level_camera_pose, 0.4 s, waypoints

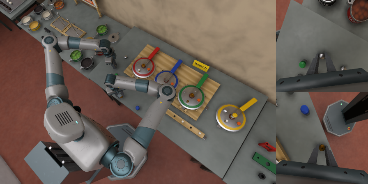R -265 1088 414, 0 100 0, -94 0 -35, 26. L -327 1089 682, 0 100 1, 5 -1 100, 25. Base. Camera 1961, -11 92 37, 99 12 0
R434772354500600500406500465026 L418772420500600501505499600025 B500500500

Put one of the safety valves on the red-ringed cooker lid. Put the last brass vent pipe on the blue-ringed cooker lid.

R443753356500600500421500438000 L423751420500600501476499597001
